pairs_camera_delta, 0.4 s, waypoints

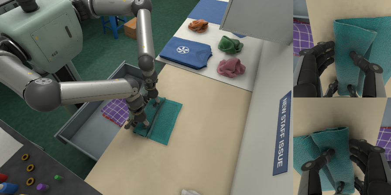R -37 146 866, 6 57 82, -87 -38 33, 35, tips 0 -27 145, 23 26 146, 0 26 146, -23 26 147. L 24 33 944, 4 60 80, 87 37 -31, 35, tips 0 27 145, 23 -26 146, 0 -26 146, -23 -26 146. Base. Camera 1592, -4 -59 -81

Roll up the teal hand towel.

R: position x=-5 y=+0 z=+5 rotation rx=+0.2 ry=-0.3 rz=+0.2 grip=+1 thumb thumb_x=+0 thumb_y=-1 thumb_z=+1 middle middle_x=+0 middle_y=+0 middle_z=+0 ring ring_x=+0 ring_y=+0 ring_z=+0 | L: position x=-5 y=-1 z=+4 rotation rx=+0.2 ry=-0.2 rz=+0.2 grip=+1 thumb thumb_x=+0 thumb_y=+1 thumb_z=+1 index index_x=+0 index_y=+1 index_z=+0 middle middle_x=+0 middle_y=+0 middle_z=+0 ring ring_x=+0 ring_y=+0 ring_z=+0 | base forward=+0 left=+0 turn_left=+0.0
